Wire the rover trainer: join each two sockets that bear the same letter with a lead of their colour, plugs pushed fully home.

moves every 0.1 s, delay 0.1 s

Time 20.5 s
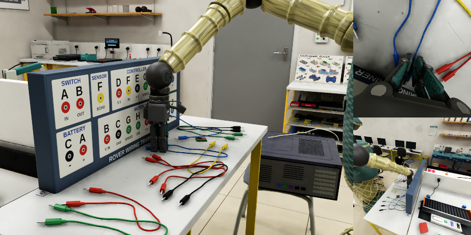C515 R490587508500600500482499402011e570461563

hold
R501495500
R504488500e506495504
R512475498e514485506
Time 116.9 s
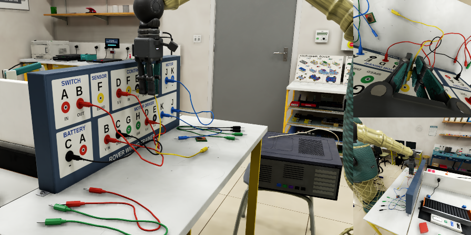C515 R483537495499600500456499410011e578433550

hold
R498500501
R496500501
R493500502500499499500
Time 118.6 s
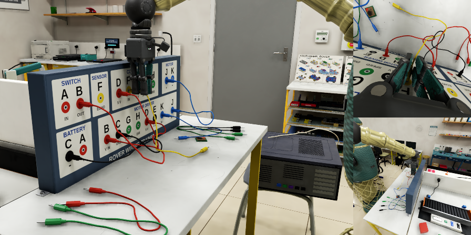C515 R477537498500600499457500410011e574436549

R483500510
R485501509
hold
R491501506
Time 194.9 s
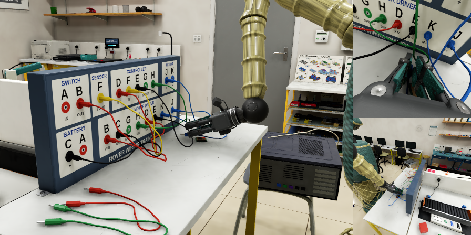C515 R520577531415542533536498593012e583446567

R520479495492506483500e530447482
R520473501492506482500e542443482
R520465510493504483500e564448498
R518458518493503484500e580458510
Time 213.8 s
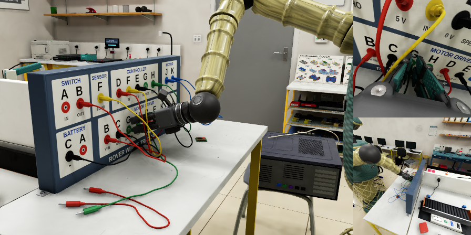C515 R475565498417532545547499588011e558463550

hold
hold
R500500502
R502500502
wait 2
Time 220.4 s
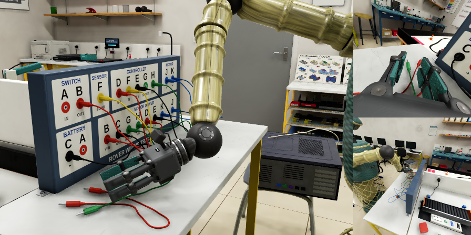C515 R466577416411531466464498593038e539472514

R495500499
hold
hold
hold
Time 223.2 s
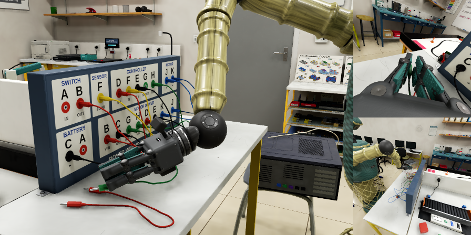C515 R473563408411532467465498594012e543458508

R533467513500506500500e517467506
R531471525500508500500e518470511
R531475534500509501500e519473515
R531477538500510501500e520475517
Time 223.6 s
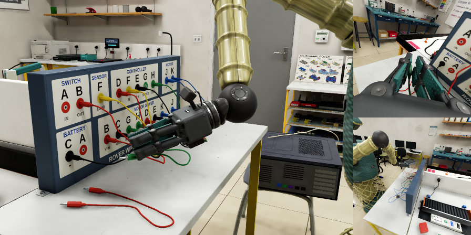C515 R488550418408532477475498597012e551445513

R531476540500512500500e522475518
R530476541501512500500e523475518
R528477544501512500500e524476520
R525479548500513500500e525479522
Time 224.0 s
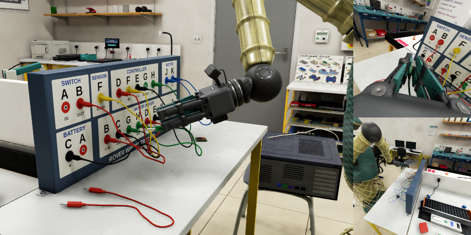C515 R501539436406532492491498600012e561434522

R519483551500513500500e525483525
R512486554500513500500e526486528
R507488556500513500500e526489529
R503491556500512500500e526492529
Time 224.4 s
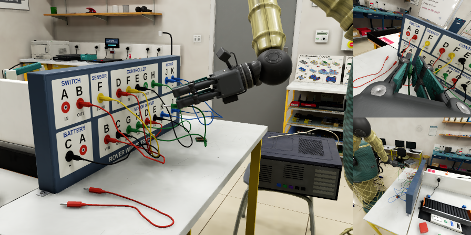C515 R507533458406532509509499600012e572427534

R499492555500512500500e525494529
R498493555500512500500e526496529
R498493556500512500500e527497528
R499493556500512500500e527497527
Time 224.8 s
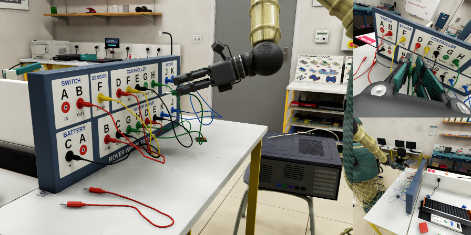C515 R507530482408532524525499597012e584425547

R499493554500512500500e526497525
R499493551501511500500e525498523
R496496546501509500500e521500519
R491499540500508500500
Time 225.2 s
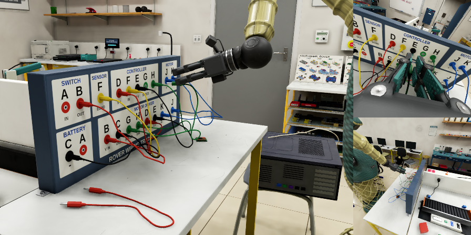C515 R506527504413532538540499592012e595425558

R484504532500506500500
R476510524
R473513518500501500500
R474512514
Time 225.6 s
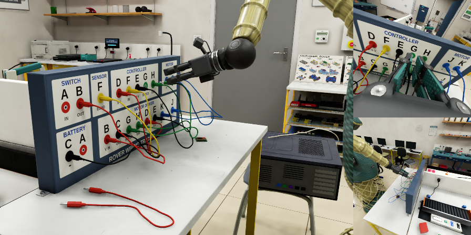C515 R497531516416532543545499589012e594429562

R481509509e491508500
R488505505
R494503502
R497501501
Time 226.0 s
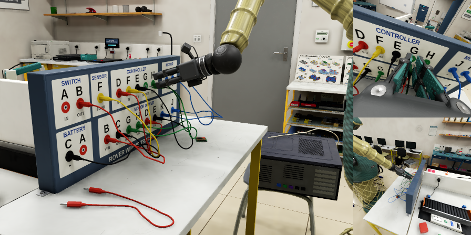C515 R491533519415532543545499589012e592432563

hold
hold
hold
R499500500500503500500
R497500501500505500500
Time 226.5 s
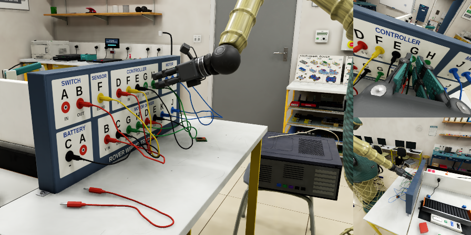C515 R491533519416532543545499589012e591432562

R496500501500504500500
R495500502500503500500
R494500503
R492500504
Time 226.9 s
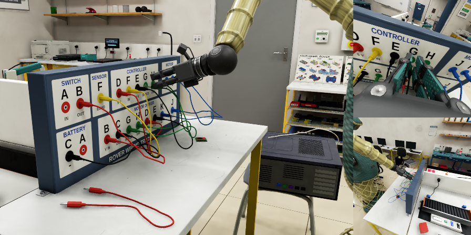C515 R489534520418532548550499586012e588433561

R492500503
R494499502
hold
hold
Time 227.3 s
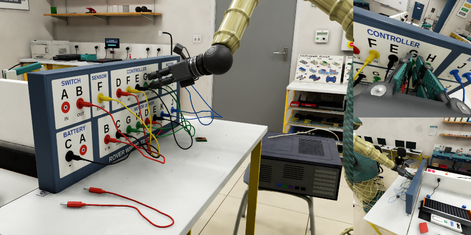C515 R486534521419533548550499586012e588433561

R497500502
hold
hold
R495500503
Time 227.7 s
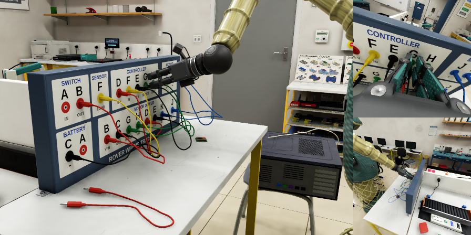C515 R486534521418533548550499586012e588433561

R492500505
R488500507
R486501508
R482501510
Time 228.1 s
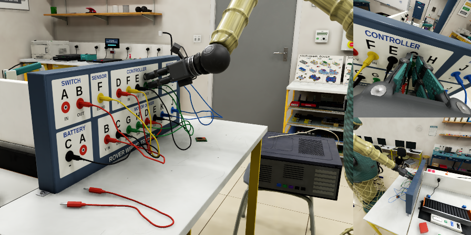C515 R485534522419534547550499587012e588434561

R479501513
R478501514e493505498
R480502513
hold
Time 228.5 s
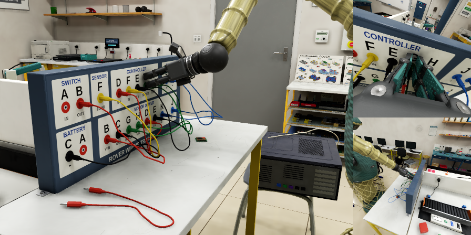C515 R483533522418534546549498587011e588433561

R482502512
R486502509
R491502506
R495501504
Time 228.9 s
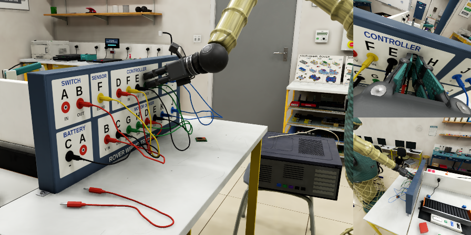C515 R483533522418533547549498587011e588433561

R498501502501502502512
R499501501
R498501501500501501500
hold
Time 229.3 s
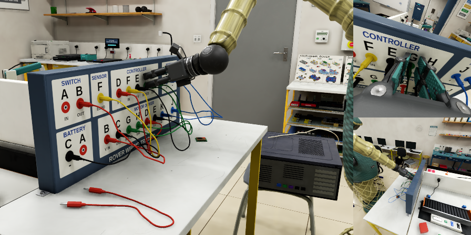C515 R484533523418532548550499587023e588434561

hold
hold
R503500498500499500500
R508500496500497500500
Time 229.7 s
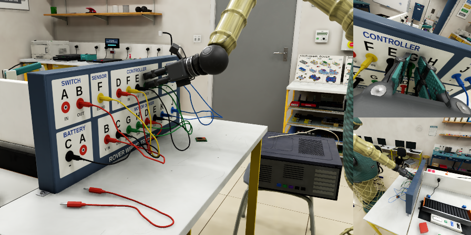C515 R484534522418531547550499587023e588434561

R510500495500496500500
R509499496500496500500
R505500498
R502500499
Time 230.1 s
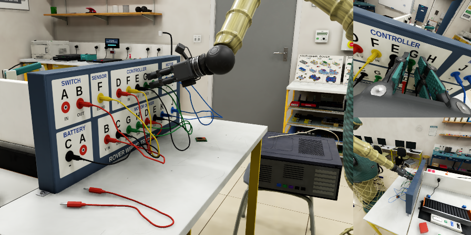C515 R487533521415531543545499589024e591433563

hold
R500500499500500499484
hold
R500500500500500500500
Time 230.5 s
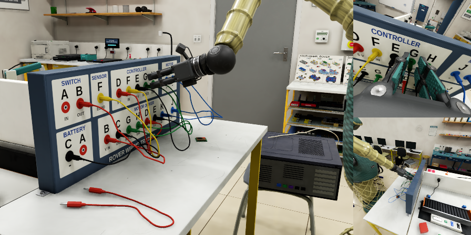C515 R487534521416532543545499589008e591433563

hold
hold
R497500502
R494500503
R489500506e499500499
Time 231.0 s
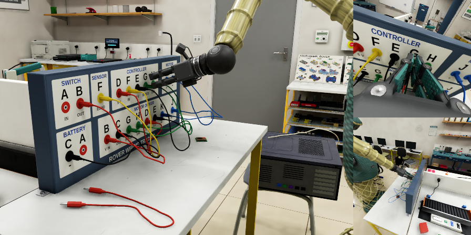C515 R487534521416532543545499589007e591433563

R484500509e498501499
R482500511e497503500
R480501513
R479501514
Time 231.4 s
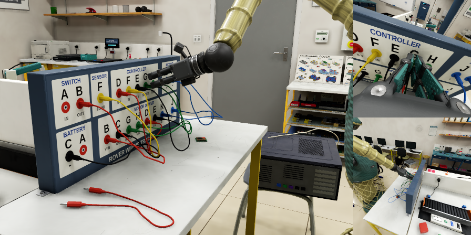C515 R486533521416535542544499590007e591433563

hold
hold
R481501512
R486501509
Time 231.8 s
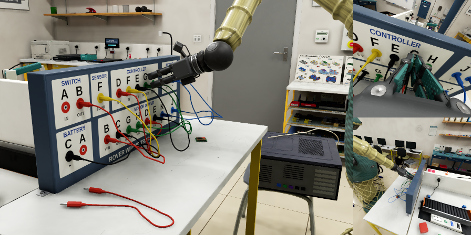C515 R486533521417536542544499590007e592432563

R491501505
R496500503
R499500501502500504517
R499500500
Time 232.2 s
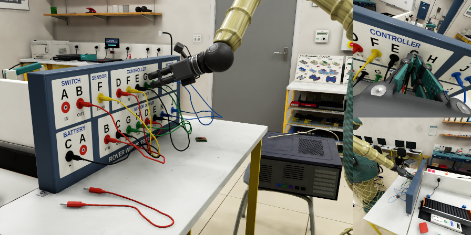C515 R487533521416533543545499589011e591433563

hold
hold
hold
hold
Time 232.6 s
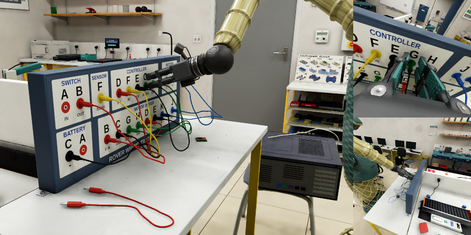C515 R486534521415532543545499589024e591433563

hold
R500500500
hold
R502499499
R508498496
R517497491
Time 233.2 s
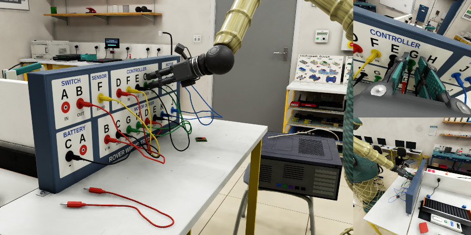C515 R487533521415531543545499589024e591433563

R531495484e507489495
R542493478e508485492
R546491473e506485491
R541491469e500487487
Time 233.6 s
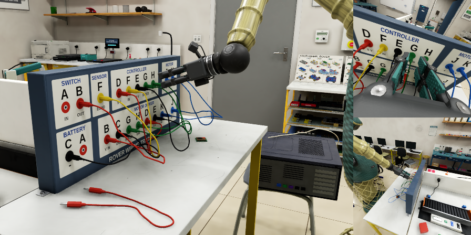C515 R502531513415531543544499590024e594428561

R528494463500499499500e491489480
R513495458e481492473
R498496453500498500500e473495467
R487497448500496500500e469497463
